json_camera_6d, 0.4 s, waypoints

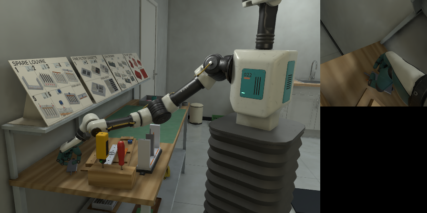R -413 270 1127, -2 97 23, -97 4 -24, 7, tips 17 30 106, 18 61 107, 6 43 73, -10 40 65, -22 39 59. Base. Camera 580, 2 -97 -23
{"arm": {"position": [-0.413, 0.270, 1.127], "rotation": [0.246, 0.233, -0.941, -0.969, 0.036, -0.244], "gripper": 0.007, "thumb": [0.017, 0.030, 0.106], "index": [0.018, 0.061, 0.107], "middle": [0.006, 0.043, 0.073], "ring": [-0.010, 0.040, 0.065], "little": [-0.022, 0.039, 0.059]}, "base": [0.000, 0.000, 0.000]}

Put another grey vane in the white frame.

{"arm": {"position": [-0.413, 0.279, 1.128], "rotation": [0.246, 0.233, -0.941, -0.969, 0.036, -0.244], "gripper": 0.007, "thumb": [0.017, 0.031, 0.106], "index": [0.018, 0.063, 0.108], "middle": [0.006, 0.043, 0.075], "ring": [-0.010, 0.040, 0.066], "little": [-0.021, 0.039, 0.059]}, "base": [0.000, 0.000, 0.001]}
